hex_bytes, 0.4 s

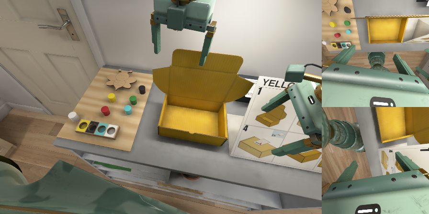R 271 327 172, -25 97 5, 19 0 98, 110. L 46 230 330, 1 100 -4, 90 -3 -43, 110. Base. Head 20 54. Camera 569, 0 81 58, 100 0 0

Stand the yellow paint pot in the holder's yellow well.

8008008008008008000007307989A96BA74CBD2000800800800800800
